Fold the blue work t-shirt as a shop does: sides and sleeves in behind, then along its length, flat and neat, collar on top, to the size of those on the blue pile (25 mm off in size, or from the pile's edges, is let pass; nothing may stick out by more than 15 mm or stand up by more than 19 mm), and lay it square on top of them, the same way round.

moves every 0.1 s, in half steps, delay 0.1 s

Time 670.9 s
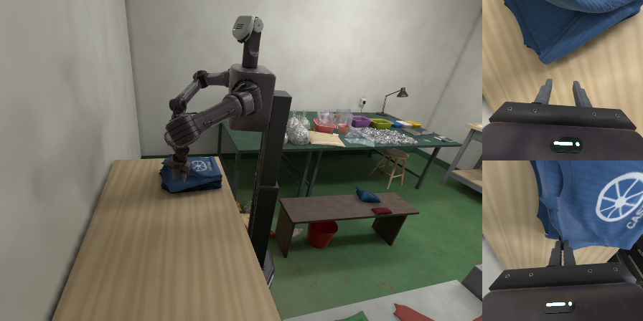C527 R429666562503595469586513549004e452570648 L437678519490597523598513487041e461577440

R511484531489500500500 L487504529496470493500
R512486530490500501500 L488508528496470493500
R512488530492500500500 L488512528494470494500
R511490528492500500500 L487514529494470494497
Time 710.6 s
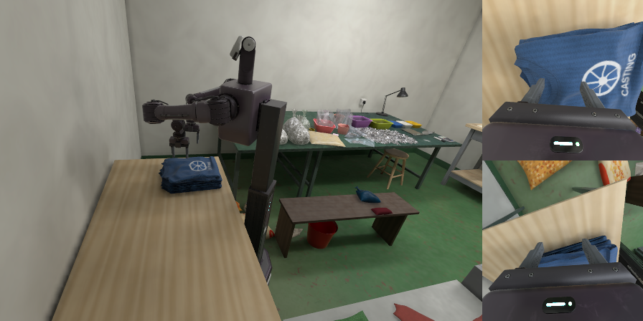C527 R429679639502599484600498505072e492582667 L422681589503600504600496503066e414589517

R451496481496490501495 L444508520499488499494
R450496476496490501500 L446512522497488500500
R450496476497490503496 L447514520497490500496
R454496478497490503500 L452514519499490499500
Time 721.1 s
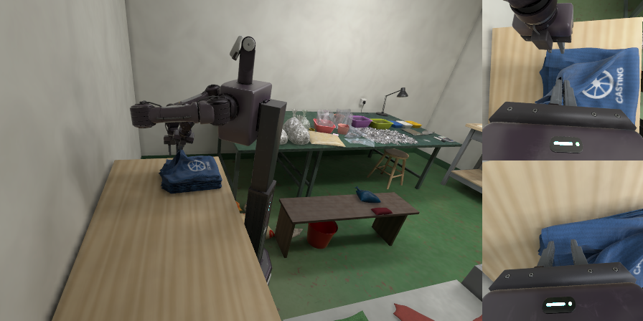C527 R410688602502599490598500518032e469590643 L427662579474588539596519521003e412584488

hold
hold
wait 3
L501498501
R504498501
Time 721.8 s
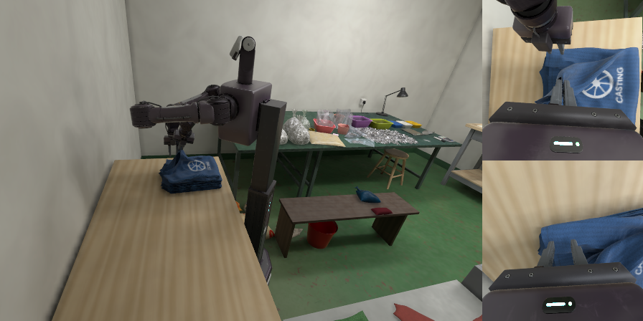C527 R410688602502599490598500518032e469590643 L427662579474588539596519521003e412584488

hold
hold
hold
R504500496 L504498499
R507502490500500500497 L506498497501500501500
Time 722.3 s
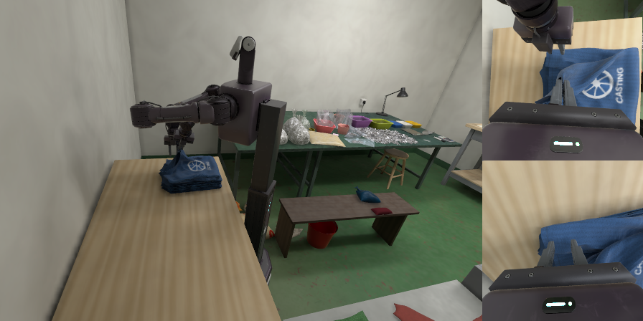C527 R411688602502599490598500518032e469590643 L427662579474588539596519521003e412584488

R510504485 L507498496
R512506480499498499500 L510498493501500501500
R512510478 L514498492503500503500
R513512479499498501497e495504491 L514498492503500503500
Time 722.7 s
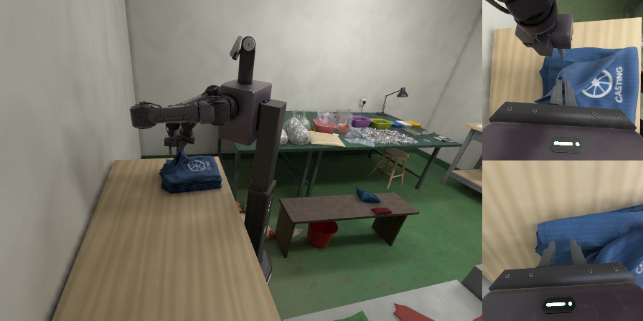C527 R412690598502599489598500519029e469592642 L429662578472587540596521521003e413585487

R513514482499498501500 L513498490503500503500
R510514485 L516496490506500503500
R509518486499500499500 L516498490
R506520489 L513498490503500503500
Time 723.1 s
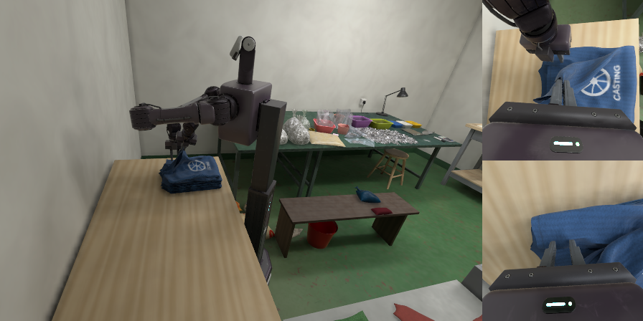C527 R414694594503599488598500520026e468593640 L432662576471586543595521522003e413586484

R506520492 L511498492503500503500
R507518493 L510498493503500503500
R504514496 L510500496
R504510499
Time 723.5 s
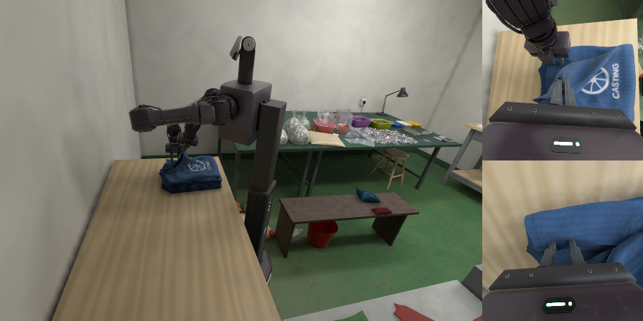C527 R415698593503599488598500520026e468596639 L433662574469584544595523523003e414587482

R503506500
L503498500
hold
hold
hold
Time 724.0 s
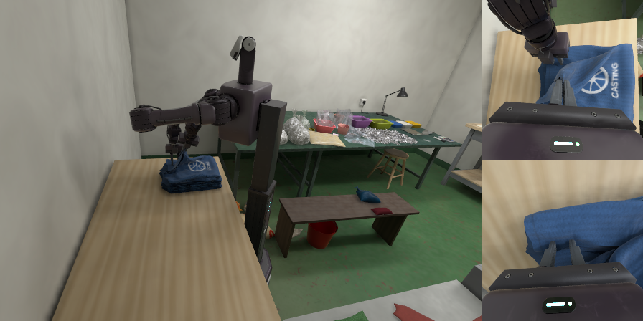C527 R415698593503599488598500520026e468596639 L434662574469584544595523522003e414587482

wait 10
R503502500500500500495
hold
hold
hold
hold
hold
R506502500500500500494
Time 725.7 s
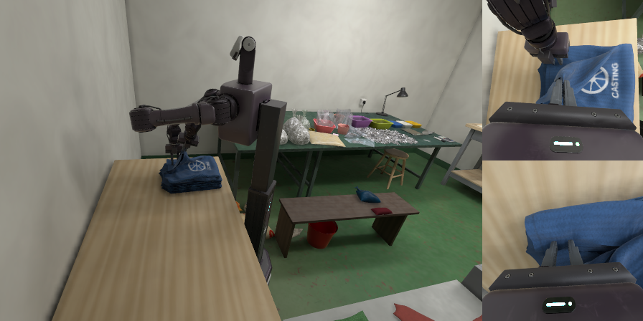C527 R415698593502599488598500520022e468596638 L434662574469584544595523522003e414587482

hold
hold
R503502500500500500495
hold
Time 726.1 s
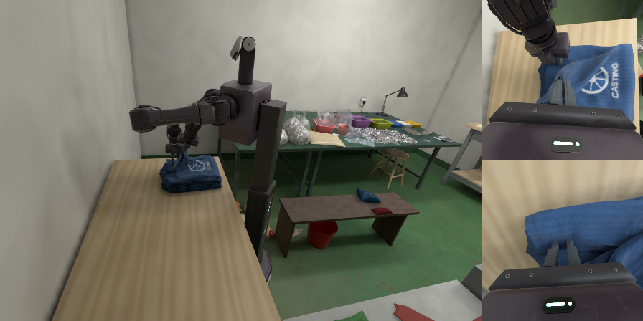C527 R415698593502599489598500520012e468596639 L434662574469584544595523522003e414587482

R504502501500500500494
R506502500499500499494
hold
R503502500500500500500
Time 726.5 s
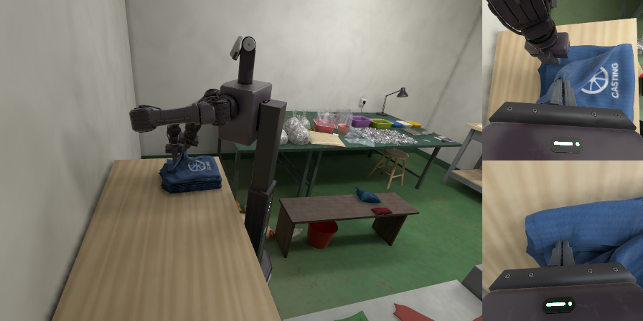C527 R415698593503599488598500520002e468596639 L434662574469584544595523522003e414587482

hold
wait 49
R506500500
R506494500497498500500
R506488497494498500500
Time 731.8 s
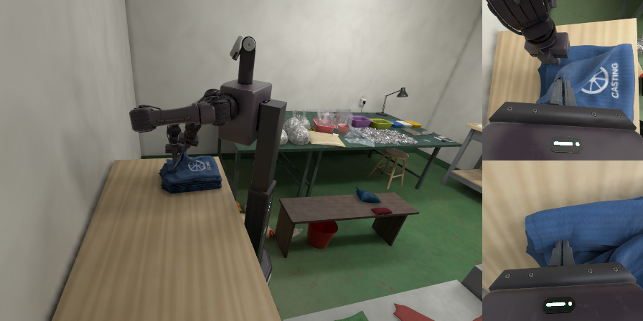C527 R415698593502599488598500520001e468596639 L434662574469584544595523522003e414587482

R507484496493498498500
R509484495493496498500
R509486492490496498500
R509490492490496498500
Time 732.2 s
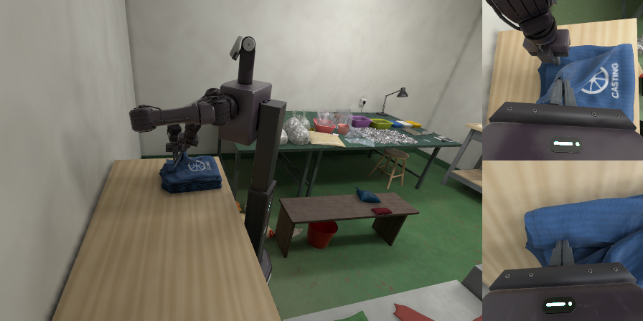C527 R416695592504598483597500522001e469595641 L434662574469584544595523522003e414587482

R510492490489494497500
R510494487489494497500
R510496487490496498500
R512498486490496498500
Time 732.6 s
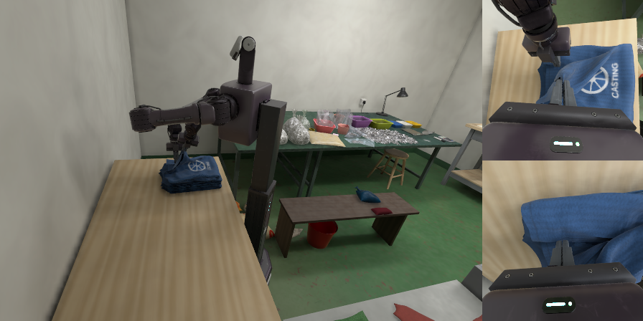C527 R417694589507597475597500526001e470595643 L434662574469584544595523522003e414587482

R512500486489494497500
R512504486489494497500
R512506486492496497500
R510504487493498498500
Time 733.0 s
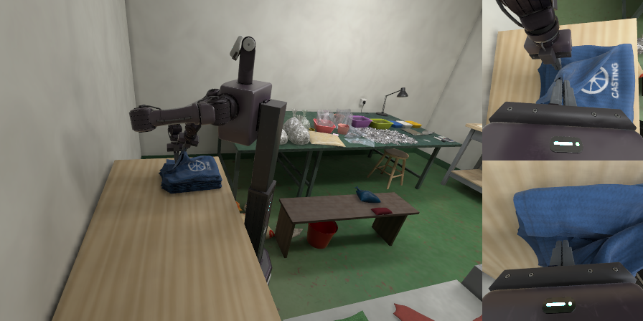C527 R419694586510594468595500530001e471597643 L434662574469584544595523522003e414587482

R509502489493496498500
R507504493
hold
R504500499499500499500
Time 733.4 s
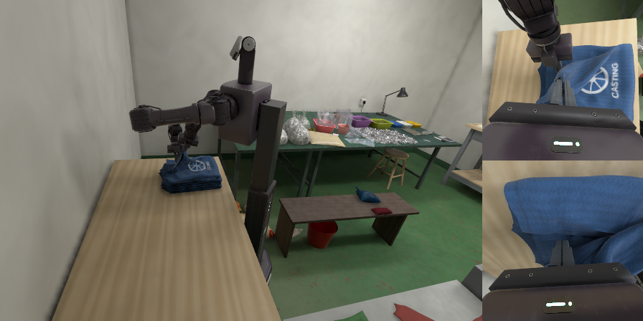C527 R421696584512593465595500532001e471598642 L434662574469584544595523522003e414587482

hold
hold
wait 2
R500494503503500503506
R496492507506502503511
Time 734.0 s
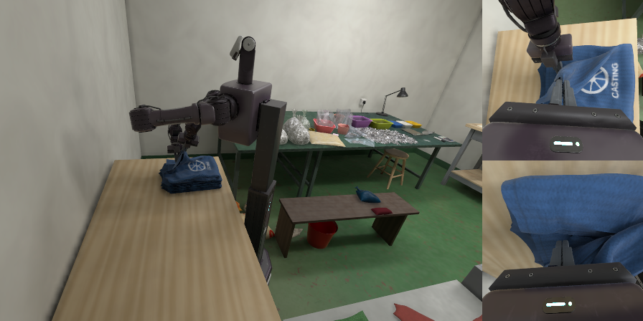C527 R421695584512593465595500532001e471598642 L434662574469584544595523522003e414587482

R494488511508504503500
R493486513513504504521
R490486513515504505500
R488488514515504505509
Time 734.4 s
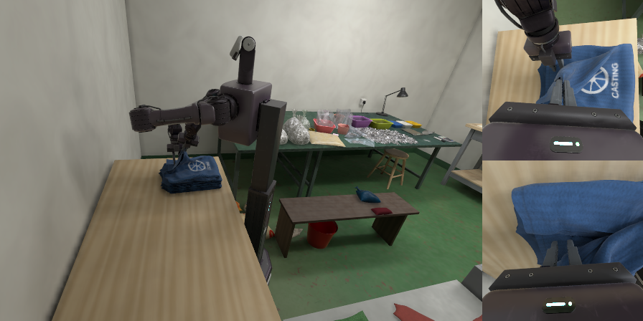C527 R418693587508596472596500529022e470595642 L434662574469584544595523522003e414587482

R490492513515504505500
R490496513517504506503
R491500514518504505500
R491504517517506503503
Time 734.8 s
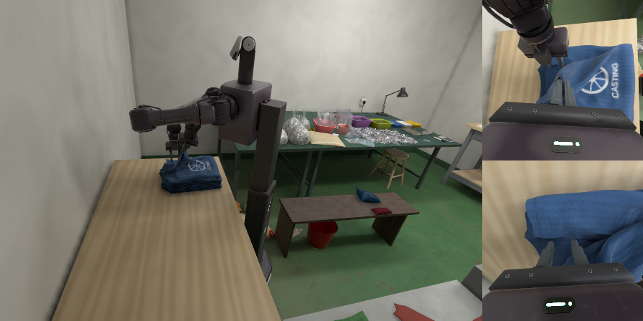C527 R416692590504599484597500526034e468593640 L433662574469584544595523522003e414587482

R491506514517506503500
R491508511515506505500
R496512510511504503500
R501518507507502502500
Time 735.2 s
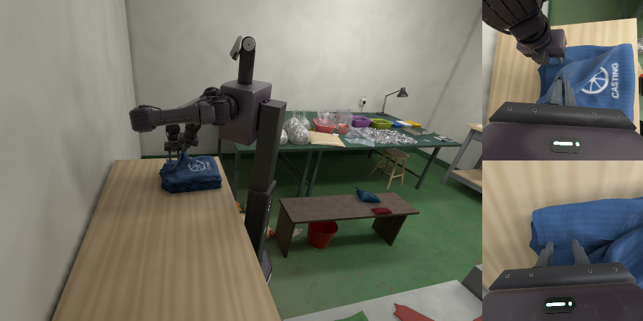C527 R413694592501600495598500522037e466593636 L433662574469584544595523522003e414587482

R501522504
R501522501
R503514500
hold
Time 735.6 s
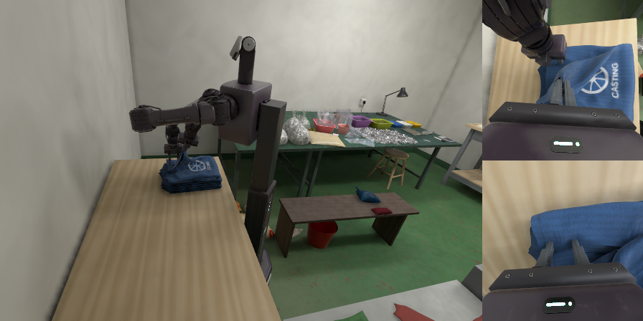C527 R413698593501600497598500521037e465595634 L434662574469584544595523522003e414586483

R503502500500500500496
hold
hold
hold
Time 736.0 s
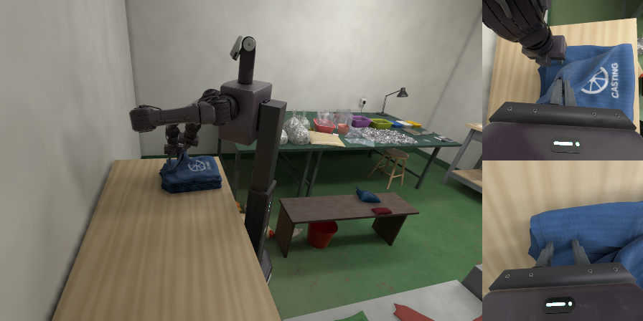C527 R413698593501600498598500521037e465595634 L434662574469584544595523522003e414587482

hold
hold
R504502501500500500495
hold
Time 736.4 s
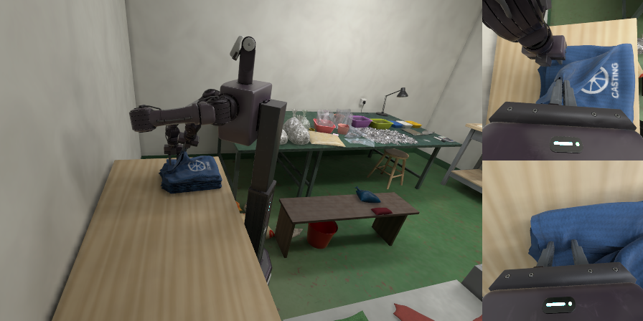C527 R413698593501600498598500521029e465595634 L434662574469584544595523522003e414587482

R504502501500500500497
hold
R504502501500500500497
hold
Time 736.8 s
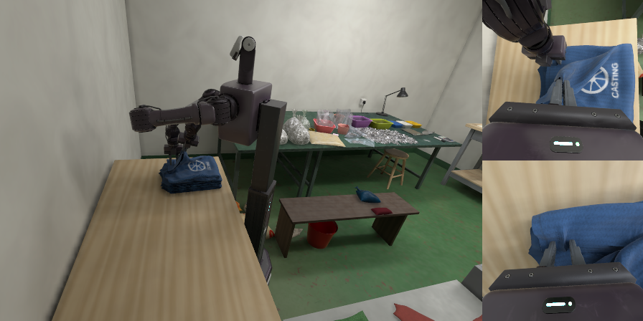C527 R413698593500600498598500521024e465595634 L434662574469584544595523522003e414587482

R506502500500500500497
hold
hold
R504502501499500499497
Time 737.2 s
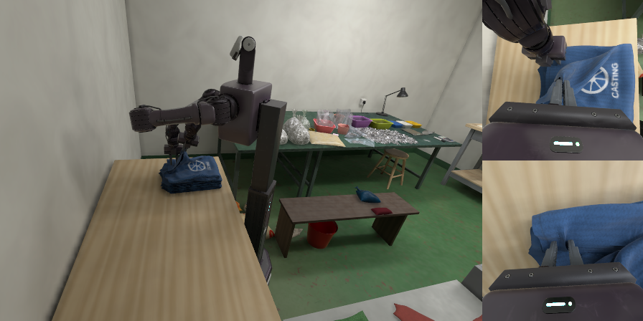C527 R413698593500600498598500521022e465595634 L434662574469584544595523522003e414587482

hold
R504502501500500500497
hold
hold
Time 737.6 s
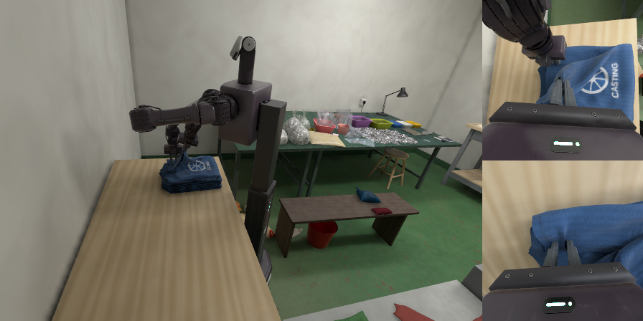C527 R413698593500600498598500521017e465595634 L434662574469584544595523522003e414587482

R504502501500500500496
hold
R504502501500500500493
R504502501500500500493
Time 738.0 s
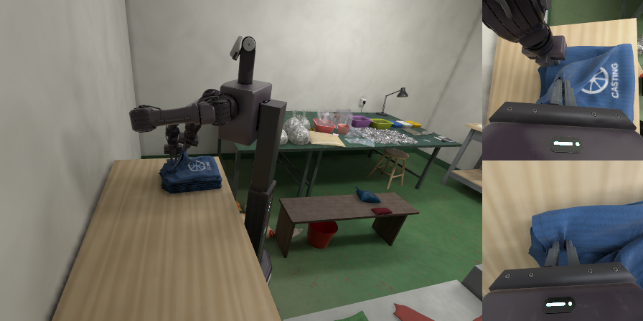C527 R413698593500600498598500521005e465595634 L434662574469584544595523522003e414587482

hold
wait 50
R506496500
R507488499499500499500
R506484497494500497500
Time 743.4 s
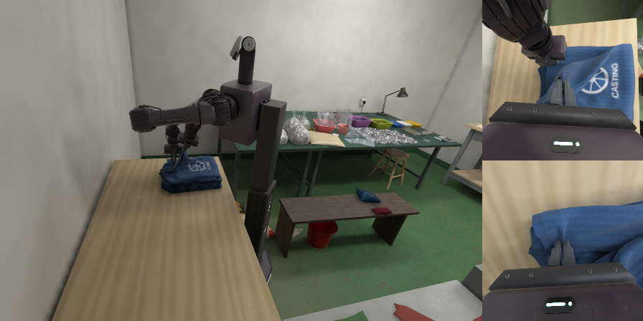C527 R413697593501600497598500522004e466595635 L433662574469584544595523522003e414587482

R506484497492500497495
R506488497494500500500
hold
hold
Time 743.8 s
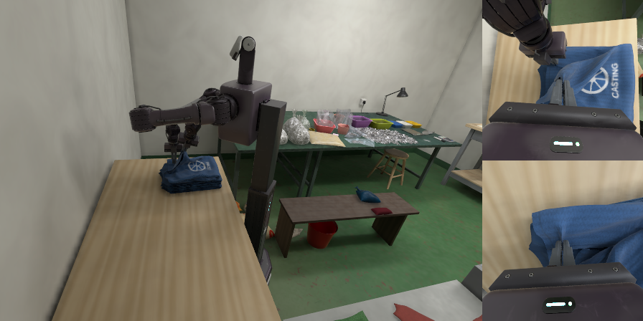C527 R414695592501600494598500522002e466594637 L434662574469584544595523522003e414587482

hold
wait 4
R503500500
Re497498494
hold
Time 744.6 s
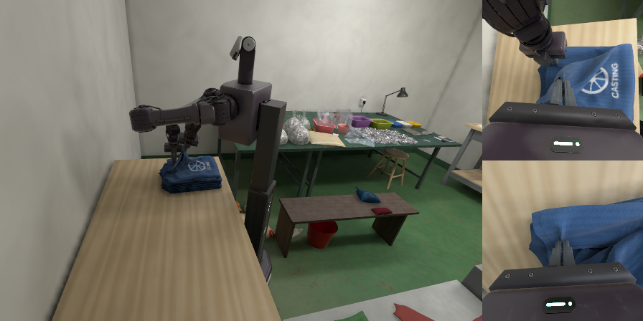C527 R414695592502600494598500521002e466594637 L434662574469584544595523522003e414586482

R503498500
hold
hold
R504498499497500500500
R507496496496498499500
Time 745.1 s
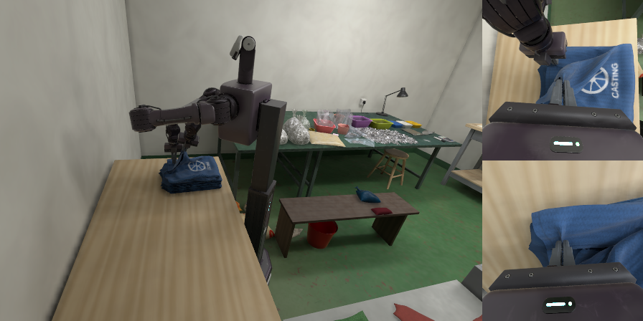C527 R414695592502600493598500521002e466594637 L434662574469584544595523522003e414586482

R509494495493496498500
R509494492490496498500
R510494490489496497500
R512496489487496498500
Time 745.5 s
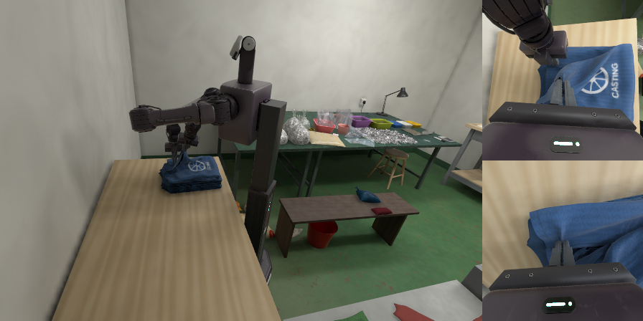C527 R415694590504599486597500524002e467594639 L434662574469584544595523522003e414586482

R513496488487496498500
R512498486486494497500
R512500486487494496500
R513504488489496497500
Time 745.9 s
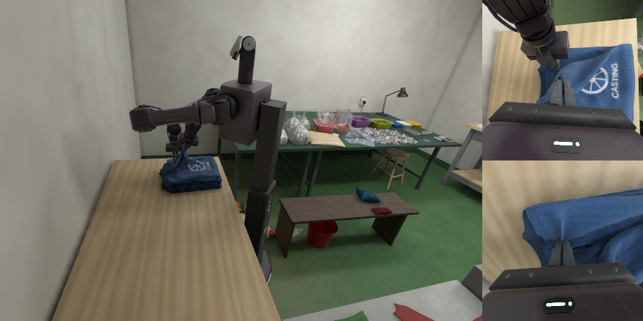C527 R417694587507597477596500528002e469596640 L434662574469584544595523522003e414586482

R513504485489496497500
R512504486490496498500
R510504490493496498500
R507504493494496497500
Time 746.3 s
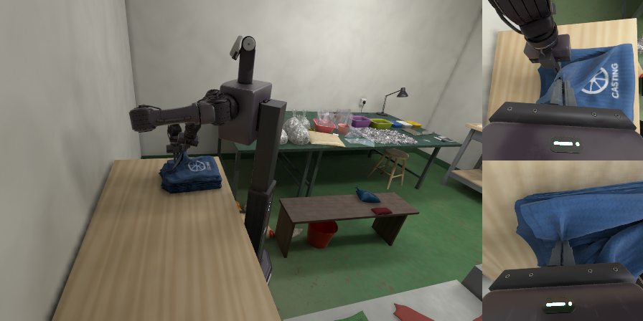C527 R419695585509595471595500531002e470597641 L434662574469584544595523522003e414586482

R506502494
hold
hold
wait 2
R501500501506500503500
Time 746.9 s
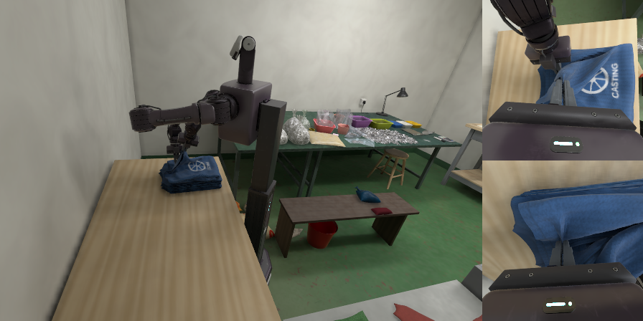C527 R420696584511595469595500532002e470598640 L434662574469584544595523522003e414586482

R501502501510500504500
R503504500510500504500
R504504501510500504500
R503502500511500503500
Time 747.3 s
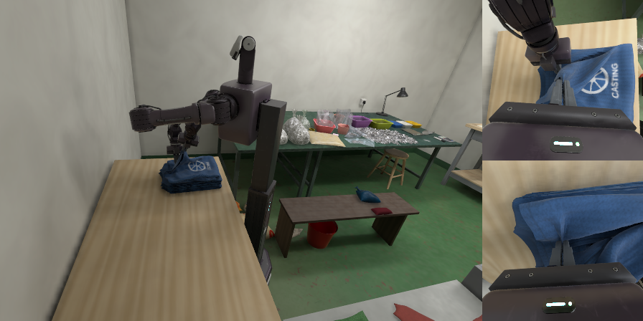C527 R419697584508597475595500531002e469597640 L434662574469584544595523522003e414586482

R503502500511500503500
R503504500511500503500
R504504501510500504514
R504502501506500503500
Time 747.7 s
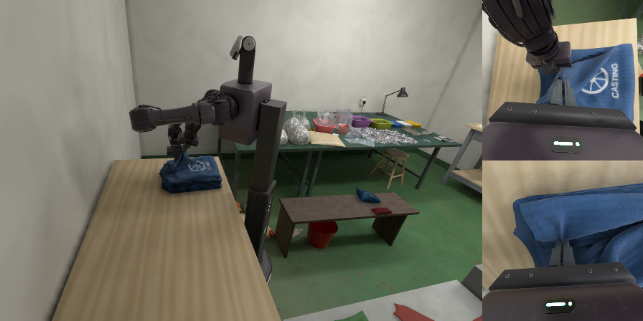C527 R420698584506598483595500531002e468597638 L434662574469584544595523522003e414586482

hold
hold
hold
hold
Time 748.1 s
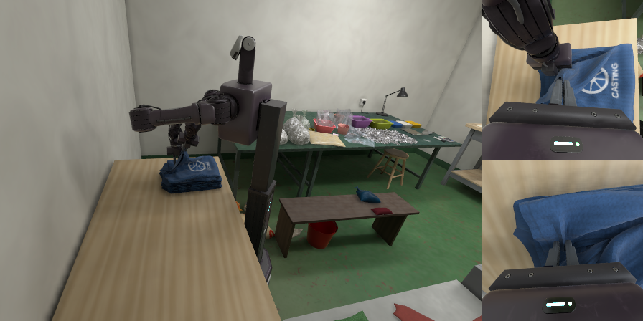C527 R420698584505599485595500531016e468597638 L434662574469584544595523522003e414586482

R503500500500500500514
hold
hold
hold
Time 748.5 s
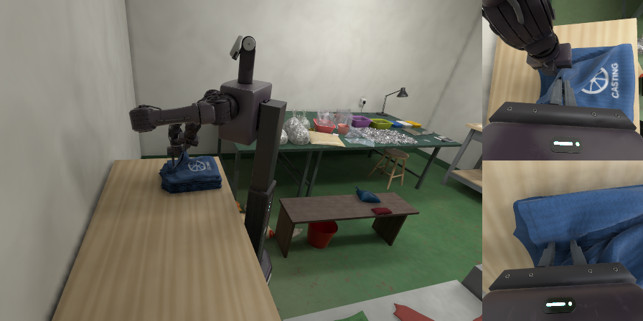C527 R420698584505599485595500531030e468597638 L434662574469584544595523522003e414586482

R503500500500500500512
hold
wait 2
R503498500
R503494500
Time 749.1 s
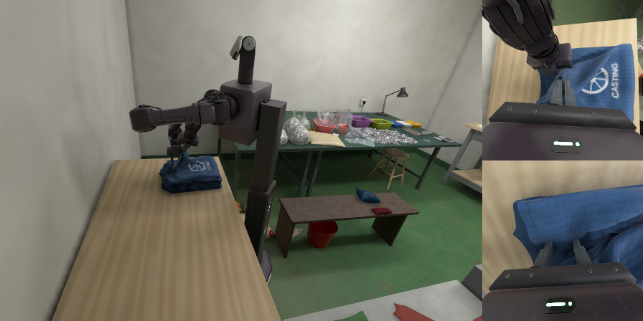C527 R420698584505599485595500531042e468597637 L434662574469584544595523522003e414586482

R503486503500500500497
R503478506
R504474507
R507478510e501484510
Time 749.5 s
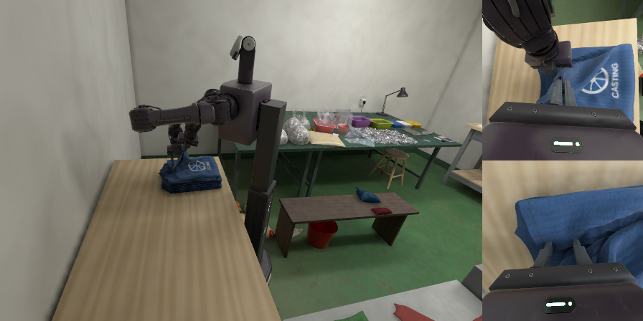C527 R420695585505599485595500531042e468595639 L433662574469584544595523522003e414586482

R508482514500498500500e504484513
R511486520501496501496e507490516
R515490527501496501492e505490517
R516492531500494500500e511490520
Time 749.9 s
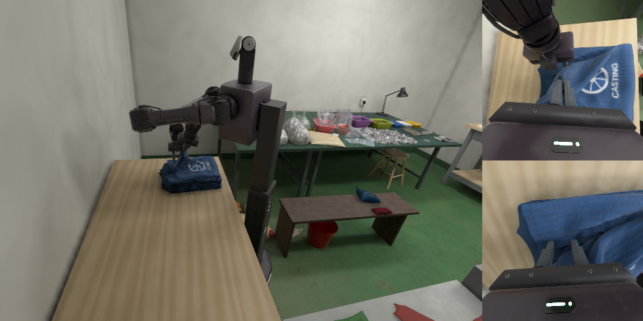C527 R421691589505599486594500533031e470592643 L433662574469584544595523522003e414587482

R518494533500494500495
R519496531501496501500
R522498529503496500497
R521500522
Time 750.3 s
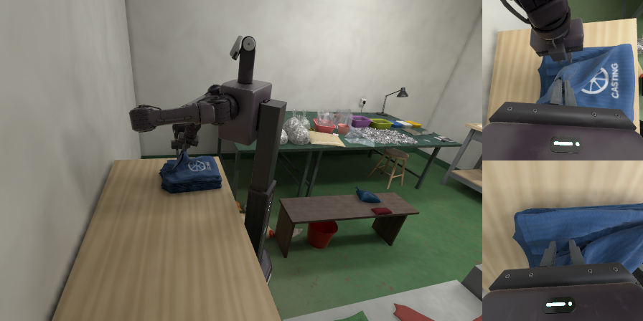C527 R425690596505599487593500536023e473590649 L434662574469584544595523522003e414586482

R520504515500498500500
R518516510500498500500
R518524507
R514526503
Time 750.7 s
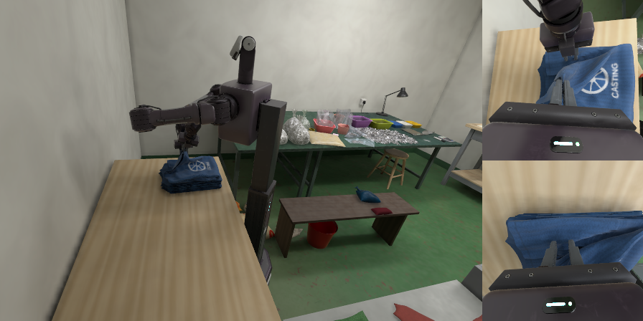C527 R429693599506599487592500538023e476592651 L434662574469584544595523522003e414586482

R510522499500500500497
R507518496
R504512496500500500522
R503506497
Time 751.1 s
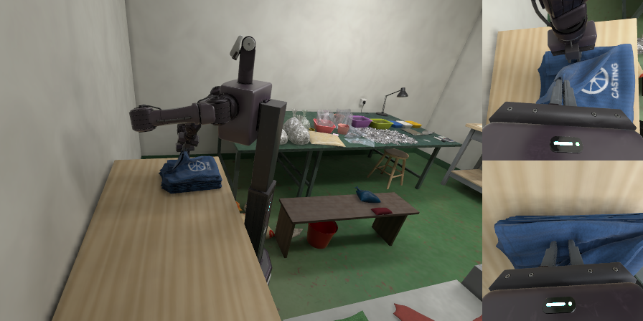C527 R430698599506599487592500538021e476594650 L434662574469584544595523522003e414586482

hold
hold
hold
hold
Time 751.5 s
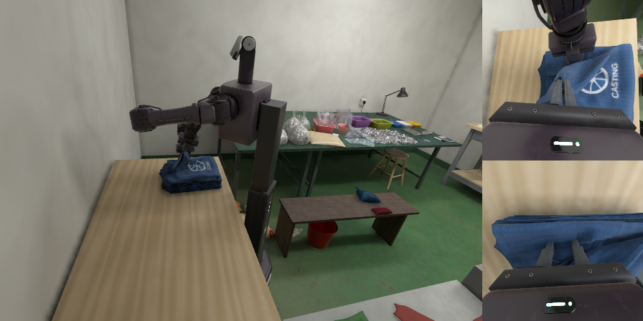C527 R430698599506599487592500538044e476594650 L434662574469584544595523522003e414586482

R503500500500500500526
hold
hold
hold
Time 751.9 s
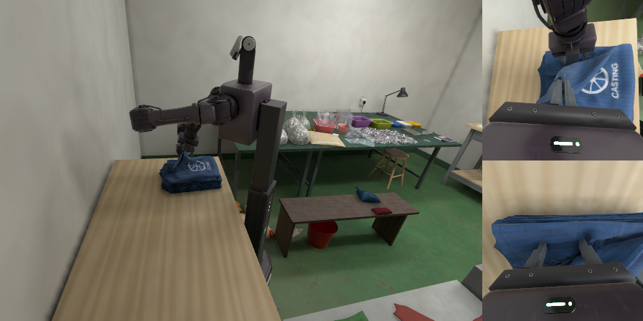C527 R430698598506599487592500538070e476594650 L434662574469584544595523522003e414586482

R500500500500500500525
hold
R503500500
R503500500
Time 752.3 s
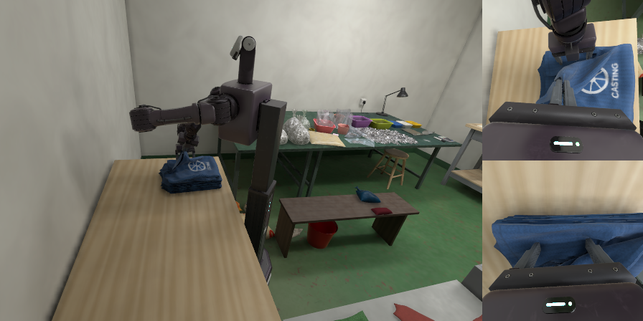C527 R430698598506599487592500538095e476594650 L434662574469584544595523522003e414586482

R503498500
R501490501
R501480501
R501470504
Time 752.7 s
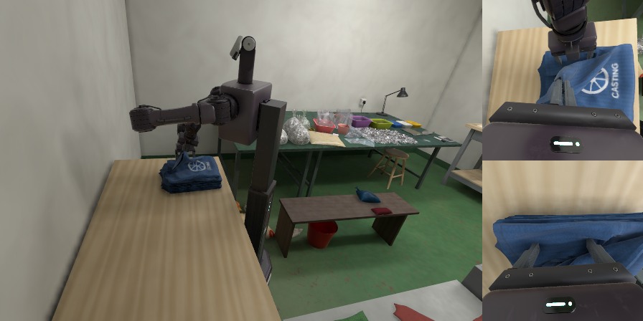C527 R430696599506599487592500538095e476593651 L433662574469584544595523522003e414586482

R500462508500502500503
R495458515
R491458525499504501504
R488460534497504500500
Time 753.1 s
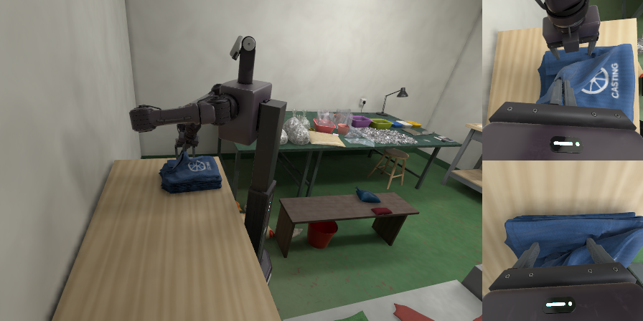C527 R429687602505599487593500536095e478589654 L434662574469584544595523522003e414586482

R485462539499504499506
R484466541500504500500
R484468541499504501504e503476509
R485470542499504499500
